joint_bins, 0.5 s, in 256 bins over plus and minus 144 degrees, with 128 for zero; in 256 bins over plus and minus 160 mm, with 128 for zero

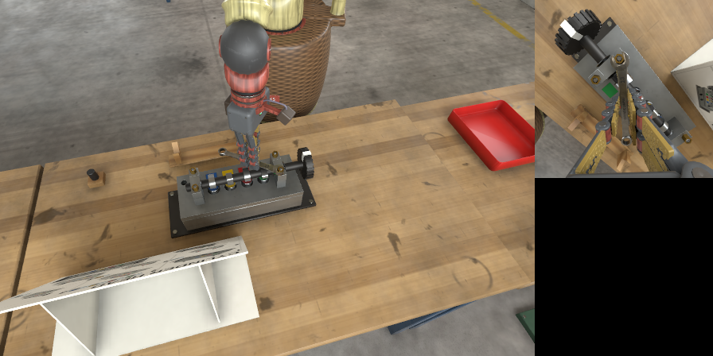R joints -1 13 35 92 0 38 107, 580 6 147, 1 0 -100, 96 -28 2, 13. Torso joints 255. Base. Camera 1026 107 705, -57 -8 -82, -14 99 -1

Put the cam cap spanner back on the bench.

129 129 128 127 128 128 124 0 128 128 128 128
